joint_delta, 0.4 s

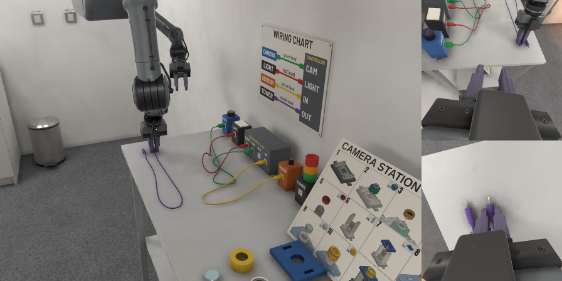R joints -5 24 -70 96 -12 -58 -2, 123 4 15, 2 22 -98, 100 -8 0, 12. L joints 52 58 -95 88 -44 37 7, 334 216 182, -25 -78 -57, -95 31 0, 30. Torso joints 693. Base. Camera -268 -1335 685, 39 82 -42, 90 -44 -1

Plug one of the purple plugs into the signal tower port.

R486519517545493477514488 L500500500500500500500500 B500500500
